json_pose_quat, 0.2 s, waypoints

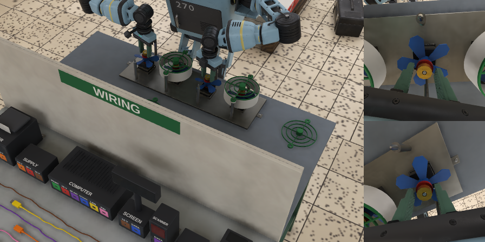R 351 -140 110, 0 0 -100, -34 -94 0, 40. L 383 188 111, 0 0 -100, 37 93 0, 40. Base. Camera 1823 712 1445, -63 -28 -73, -42 91 1
{"right": {"position": [0.351, -0.140, 0.110], "rotation": [0.001, 0.985, -0.172, 0.000], "gripper": 0.040}, "left": {"position": [0.383, 0.188, 0.111], "rotation": [0.000, 0.190, 0.982, 0.000], "gripper": 0.040}, "base": [0.000, 0.000, 0.000]}

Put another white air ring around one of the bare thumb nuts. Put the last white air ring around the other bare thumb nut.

{"right": {"rotation": [0.001, 0.948, -0.318, 0.000]}, "left": {"position": [0.383, 0.188, 0.112], "rotation": [0.001, 0.001, 1.000, 0.002]}, "base": [0.001, 0.001, 0.000]}
